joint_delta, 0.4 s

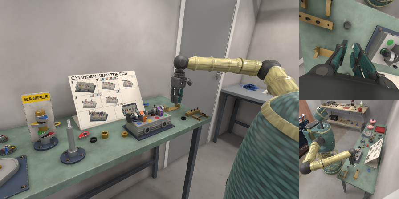R joints 118 58 72 110 105 90 -128, 685 -299 115, 1 1 -100, 3 100 1, 19. Torso joints 535. Base. Camera 90 432 456, 71 -61 -35, -64 -77 5

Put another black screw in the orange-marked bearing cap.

R500589476510463508426500 B500500500
